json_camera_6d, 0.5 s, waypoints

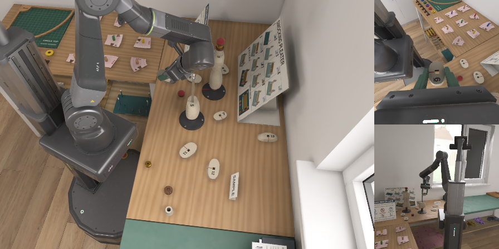R -84 -192 1089, -58 9 81, 53 -71 47, 40. Base. Camera 1096, 1 -54 -84
{"arm": {"position": [-0.084, -0.192, 1.089], "rotation": [-0.616, -0.698, -0.365, 0.529, -0.710, 0.466], "gripper": 0.040}, "base": [0.000, 0.000, 0.000]}

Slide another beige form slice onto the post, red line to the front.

{"arm": {"position": [-0.023, -0.205, 1.051], "rotation": [-0.239, -0.943, -0.230, 0.938, -0.285, 0.195], "gripper": 0.029}, "base": [0.000, 0.000, 0.000]}
